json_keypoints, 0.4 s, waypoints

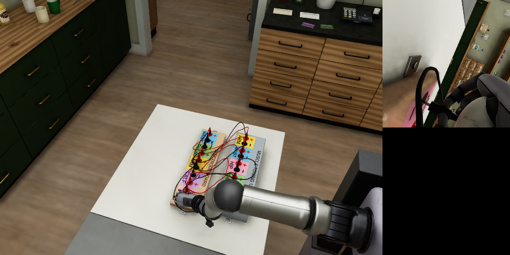R -103 -654 50, -78 -36 -51, 40 -92 4, 1, tips 13 29 90, 16 47 92, 6 37 53, -8 36 47. Base. Camera 630 -377 1185, -68 -23 -69, -32 95 1
{"arm": {"points": [-9.9, -611.1, 111.8, -107.5, -644.7, 49.6, -99.3, -663.7, 50.5], "thumb": [12.8, 28.8, 90.3], "index": [15.6, 46.8, 91.5], "middle": [5.5, 37.4, 53.2], "ring": [-8.4, 36.5, 46.6]}, "base": [0.0, 0.0, 0.000]}

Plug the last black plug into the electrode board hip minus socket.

{"arm": {"points": [-13.4, -603.3, 102.8, -108.3, -643.1, 40.2, -100.4, -661.2, 43.0], "thumb": [17.7, 51.8, 74.2], "index": [21.6, 24.8, 70.5], "middle": [5.5, 37.5, 53.2], "ring": [-8.4, 36.6, 46.6]}, "base": [0.0, 0.2, 0.000]}
